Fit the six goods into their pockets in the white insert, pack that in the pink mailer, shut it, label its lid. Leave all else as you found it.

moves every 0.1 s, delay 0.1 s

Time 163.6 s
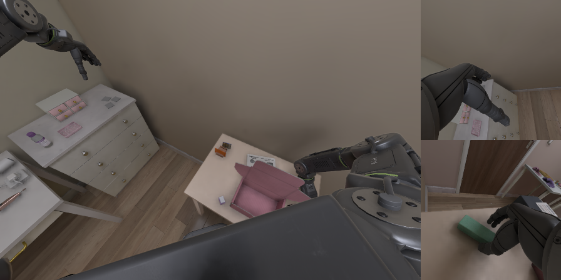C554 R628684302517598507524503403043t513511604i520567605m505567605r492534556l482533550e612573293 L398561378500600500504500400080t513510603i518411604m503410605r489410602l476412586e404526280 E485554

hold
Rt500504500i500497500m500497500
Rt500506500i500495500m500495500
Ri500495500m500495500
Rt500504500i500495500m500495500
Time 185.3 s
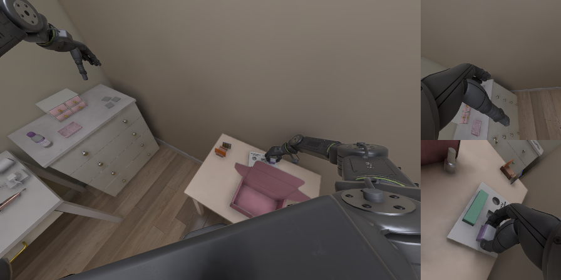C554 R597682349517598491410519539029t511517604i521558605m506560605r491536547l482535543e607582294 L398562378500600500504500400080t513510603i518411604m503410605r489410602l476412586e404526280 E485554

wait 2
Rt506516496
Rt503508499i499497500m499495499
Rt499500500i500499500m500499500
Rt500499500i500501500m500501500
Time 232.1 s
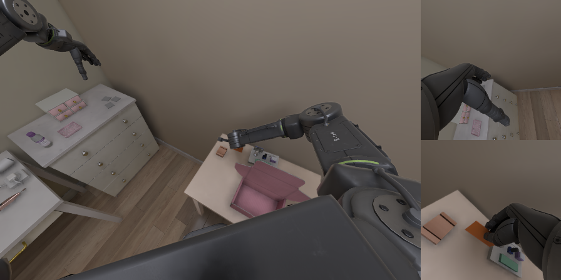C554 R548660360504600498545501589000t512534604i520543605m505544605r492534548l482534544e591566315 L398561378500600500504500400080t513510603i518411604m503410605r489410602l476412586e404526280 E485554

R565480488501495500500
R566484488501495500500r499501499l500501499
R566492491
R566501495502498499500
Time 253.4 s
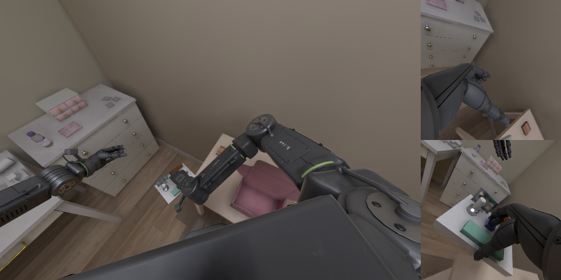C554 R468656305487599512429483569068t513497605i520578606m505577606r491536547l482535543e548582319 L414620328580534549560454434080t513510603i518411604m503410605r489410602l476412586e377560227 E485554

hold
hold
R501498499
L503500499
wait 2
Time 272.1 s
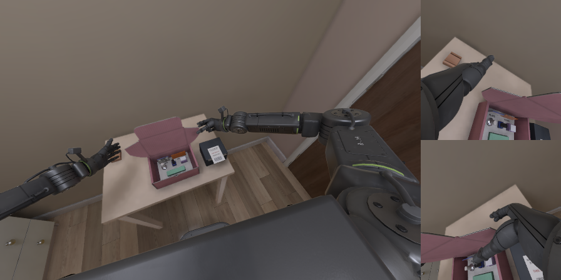C554 R492620359408535480498546589081t512492604i520586605m506587605r492534555l482533550e594569313 L416620328580535549560454435026t553416564i522383585m503373587r486381585l467399574e377558229 E485554

Rt515506501i500506498m500503500r500500501 Lt496498499
Rt540531497i501517492m499514498r500500514l500498504 Lt500499499l500498498
Rt549556482i502528482m499524494r497522540l497505524 Lt499499499l500500499
Rt531572466i502526480m498531486r494566538l490533537
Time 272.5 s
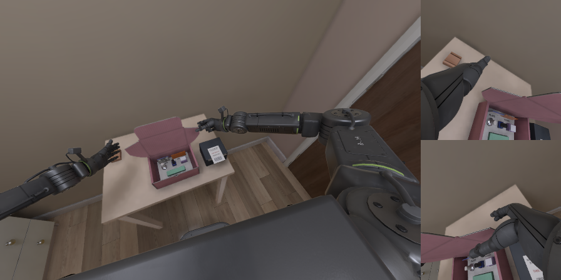C554 R492620359408535480498546589079t531501605i520593603m505592605r492533559l482532551e594569313 L416620328580535549560454435024t547413563i522382585m503371586r485379582l467397572e377558229 E485554

Rt497567462i501517485m499527483r494582513l480562521
Rt482543474i500508492m499514490r497564486l485560500
Ri500504496m500506494r499528483l496536488
Rt491506498i500503497m500503497r500509491l501512491
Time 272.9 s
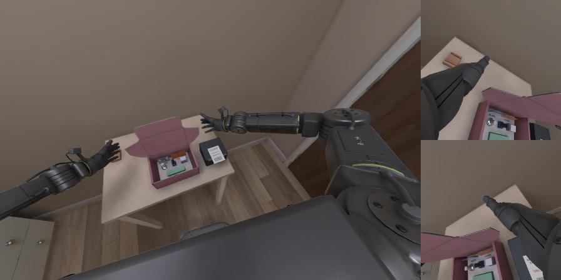C554 R492620359408535480498546589026t553584564i522618585m504626589r485616588l465593580e594569313 L416620328580535549560454435023t547413562i522382585m503371586r485379581l467397571e377558229 E485554

R499499498t496502500r500504496l502507494 L502499499
R494499493i501502497r500502498l501505495 L509499500
R487499487501500500500t499501499i501502497 L518499500501500500500
R482499482e493517498 L525499500
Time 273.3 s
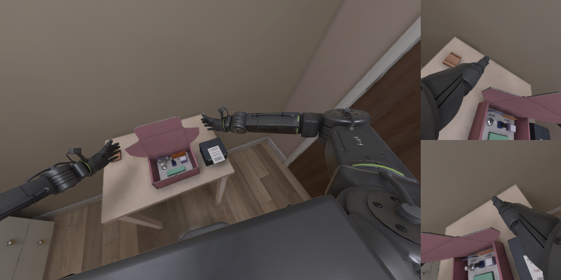C554 R491620358408535480498546589025t547587563i522620583m504629586r485622582l466603572e594569313 L416620328580535549560454435023t547413562i522382585m503371586r485379581l467397571e377558229 E485554

R481499481i500502498l500499500 L527499500e503517501
R484499484t501500500l500502498 L524499500e503515502
R488499486 L519499499e503513501
R493500487500501500500i500502497 L515499495
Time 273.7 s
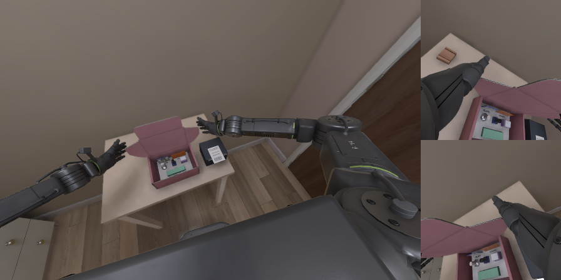C554 R485620353408535480498546589025t547587562i523621582m504629586r485622582l467601575e592574312 L424620329580534549560454434023t547413562i522382585m503371586r485379581l467397571e378563229 E485554

R498500485l500500499 L513500491500499500500
R501500481500503500500l500500499 L513500486500498500500
R503500478500504501500t499500500 L514501482500496500500
R501502472500505501500i500500499 L519502479500495500500i500497496e504515485
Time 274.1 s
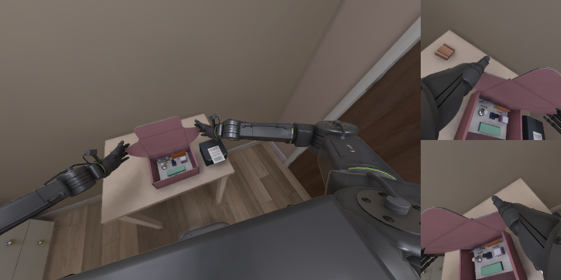C554 R483620348408535481499546589025t548587562i522621582m504629586r485622582l467602572e593578310 L429620327579535550561454435023t547413562i522382585m503371586r485379581l467397571e378565228 E485554

R498502468500506500500 L525502479500494500500e506521485
R492502466500507500500i500500499 L530502481500493500500r500501501e508525489
R486502466500507501500i500501498r500498503 L534502485501493499500i500498496r501503504e511530494
R479502468500507502500i500501497r501497504 L538502491501493499500i500498496m501501501e515538499
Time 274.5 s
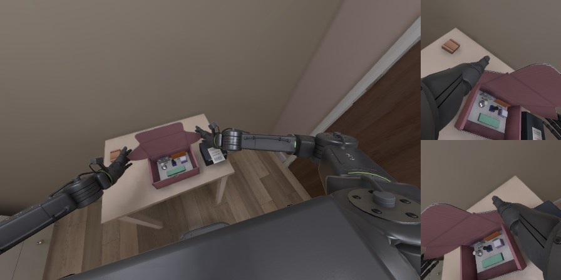C554 R483621340407536488506545589025t547587562i522619583m504629585r484624579l467603571e594585305 L435621320575536555566455440024t547413562i522381583m503371585r484377579l467397571e380571223 E485554

R474503472500507501500i500501497 L538503497501493499500i500498496r501501502e520544502
R474502480500506501500i500501497r501499501 L532502503500494499500i500498496r501501502e522544504
R477501488500506501500i500501496r501499501 L525501507500494499500i500499496r501500500e523540505
R482501495r500500499e480519494 L516501509r500500499e519531505
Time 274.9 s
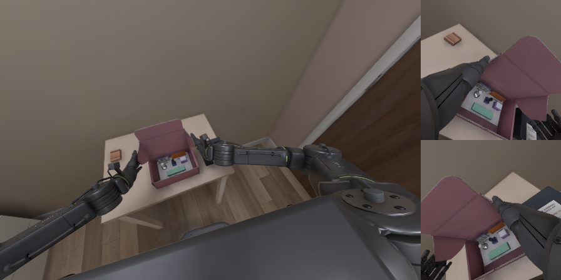C554 R476622331407535496514545588024t547587562i522620583m504629586r485621583l467603571e588594301 L446622319570535562570455445025t547413562i522379582m504372586r485379582l467397571e385583223 E485554

R487500499i500499499e484515494 L510500509500497499500r499500499e514521504
R491500501500501500500i500500499 L506500508i501499497r499500501e510514503
R495500502i500499501r500499501 L503500506i500501501r499501501e507509502
R497500501 Le504506501
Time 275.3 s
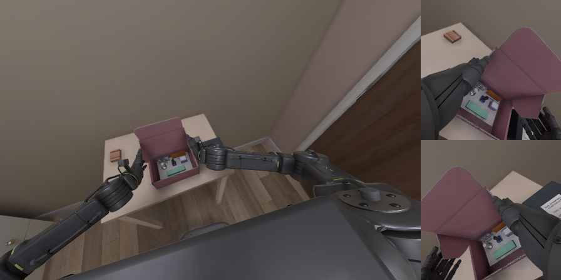C554 R472622330406535500517545588026t547587562i522622578m504630585r485622581l467603571e582600299 L450622322568535565573454449026t547413562i523378577m504370584r485377580l467397571e390591224 E485554

Ri500498503r500499502 Li500502503
Lm500502502
Ri500498503m500498502 Li500501503m499501502
Ri500498503r500500501 Lm499502502
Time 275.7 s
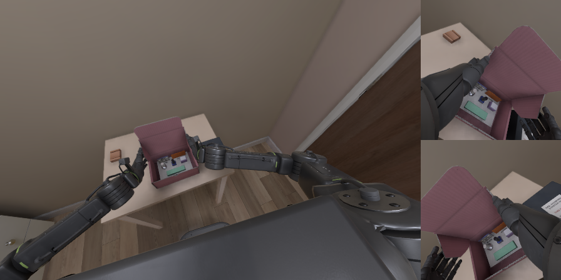C554 R471622331406535501518545588026t547587562i523622578m504630585r485621582l467603571e582600299 L450622323567535565573454449025t547413562i523379579m504371585r485380584l467397571e391593224 E485554

Ri500498503 Lm499501502
Ri500498504 Li500502503r500498497
R498500498i500497504r500500499 L503500500i500502502
R495500497i500497503m499498502 L505500501r500498496
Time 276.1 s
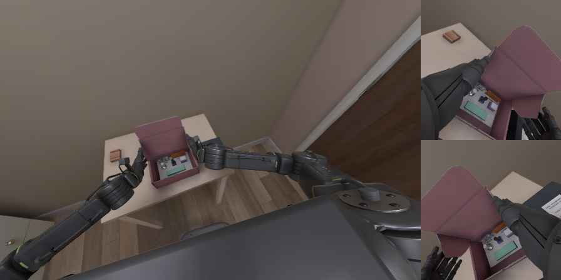C554 R471622331406535501518545588026t547587562i523622579m504629585r485622582l467603571e582600299 L450622323567535565573455449025t547413562i523378580m504371586r485380585l467397571e391593224 E485554

R493500496r500500499 L507500502i499502503m500501501r499498496e507508501
R492500495i499497504m499498502 L508500502i499501502e509511500
R493500495i500498503m500498503 L508500501i499502503m500501500e509511499
R494500496i500497504 Li499503504r500497497
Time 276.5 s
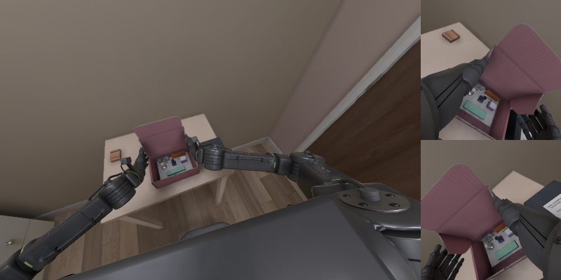C554 R470622330406535501518545588026t547587562i523622579m503629585r485621582l467603571e580601299 L451622323567535565573454449025t547413562i523378580m504372587r485380584l467397571e393595224 E485554

Ri500496505m500498502
Ri500495505 Li499502503r500497497
Rm500499501 Lm499499498
Ri500496505 Li499503503m499499498
